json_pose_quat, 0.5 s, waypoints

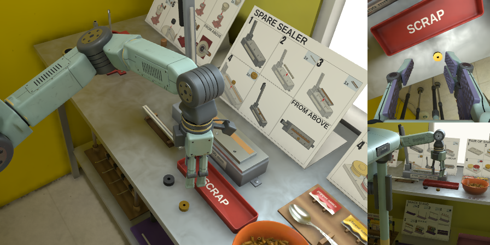R 622 -282 892, 0 -1 -100, -36 -93 1, 54. Camera 275 -727 1574, 42 59 -69, 84 -54 5
{"arm": {"position": [0.622, -0.282, 0.892], "rotation": [0.004, 0.983, -0.183, 0.001], "gripper": 0.054}}

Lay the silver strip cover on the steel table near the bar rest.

{"arm": {"position": [0.729, -0.218, 0.909], "rotation": [0.002, 0.843, -0.537, 0.002], "gripper": 0.077}}
